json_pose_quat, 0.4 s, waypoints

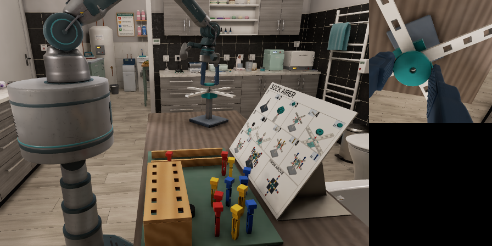R 651 32 211, -9 4 -100, -92 38 10, 54. Base. Camera -20 -1060 413, 43 85 -31, 89 -46 -1
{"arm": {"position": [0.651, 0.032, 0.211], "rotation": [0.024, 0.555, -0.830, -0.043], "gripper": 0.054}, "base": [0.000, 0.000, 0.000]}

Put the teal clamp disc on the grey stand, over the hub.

{"arm": {"position": [0.653, 0.032, 0.192], "rotation": [0.038, 0.555, -0.830, -0.041], "gripper": 0.044}}
